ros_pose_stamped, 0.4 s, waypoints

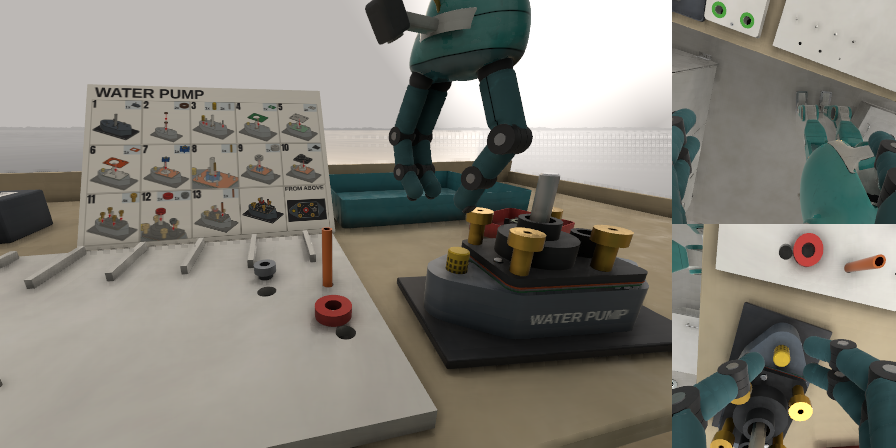R 364 -247 141, 1 2 -100, 100 -1 1, 29, tips 0 -24 146, 12 23 146, -12 22 147. L 344 275 397, 0 0 -100, 0 -100 0, 126, tips 0 75 145, 12 -74 147, -12 -74 147. Base. Head -29 18. Camera 190 -45 189, 83 -45 -31, -48 -88 0
right_pose: {position: {x: 0.3635, y: -0.2471, z: 0.1411}, orientation: {x: -0.712, y: -0.702, z: -0.011, w: 0.006}}
right_gripper: {position: 0.0294}
right_thumb: {thumb_x: 0.0000, thumb_y: -0.0239, thumb_z: 0.1457}
right_index: {index_x: 0.0115, index_y: 0.0228, index_z: 0.1464}
right_middle: {middle_x: -0.0115, middle_y: 0.0223, middle_z: 0.1468}
left_pose: {position: {x: 0.3445, y: 0.2752, z: 0.3974}, orientation: {x: -1.000, y: -0.001, z: 0.000, w: 0.000}}
left_gripper: {position: 0.1261}
left_thumb: {thumb_x: 0.0000, thumb_y: 0.0751, thumb_z: 0.1454}
left_index: {index_x: 0.0115, index_y: -0.0741, index_z: 0.1465}
left_middle: {middle_x: -0.0115, middle_y: -0.0741, middle_z: 0.1465}
base: {forward: 0.0000, left: 0.0000, turn_left: 0.000}
head: {pan: -0.499, tilt: 0.319}

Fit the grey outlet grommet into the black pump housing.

right_pose: {position: {x: 0.4334, y: -0.1880, z: 0.1331}, orientation: {x: -0.431, y: -0.901, z: -0.043, w: -0.003}}
right_gripper: {position: 0.0293}
right_thumb: {thumb_x: 0.0000, thumb_y: -0.0235, thumb_z: 0.1463}
right_index: {index_x: 0.0115, index_y: 0.0233, index_z: 0.1463}
right_middle: {middle_x: -0.0115, middle_y: 0.0222, middle_z: 0.1468}
left_pose: {position: {x: 0.3437, y: 0.2754, z: 0.3977}, orientation: {x: -1.000, y: -0.001, z: 0.000, w: 0.000}}
base: {forward: 0.0001, left: 0.0000, turn_left: 0.000}
head: {pan: -0.496, tilt: 0.317}
